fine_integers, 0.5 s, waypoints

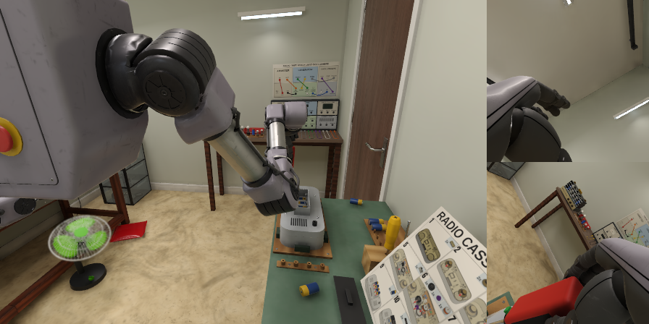R 615 -404 282, 26 -20 -95, 90 39 16, 36, tips 20 20 124, 23 71 125, 5 71 125, -12 43 56, -28 40 51. L 311 270 381, 98 -14 -16, -17 -4 -98, 96, tips 15 12 123, 26 -105 124, 5 -106 125, -16 -106 122, -40 -102 103. Base. Camera -322 -375 590, 92 15 -35, 15 -99 -4
61484,-40366,28154,15676,23323,-374,3574,1963,1992,12440,2262,7082,12518,500,7051,12485,-1179,4299,5562,-2780,4040,5065,31067,26950,38107,-13101,14101,-12677,9600,1501,1198,12309,2592,-10546,12442,500,-10623,12529,-1612,-10636,12167,-3973,-10204,10317,0,0,0

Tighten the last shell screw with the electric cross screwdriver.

61473,-40311,28686,15539,23407,-353,2105,2063,6492,10440,2152,4873,11798,400,5117,11707,-1171,4307,5564,-2759,4047,5059,31124,26968,38133,-13093,14100,-12670,9600,1500,1195,12310,2592,-10540,12445,500,-10616,12531,-1612,-10635,12167,-3972,-10201,10319,19,9,-1
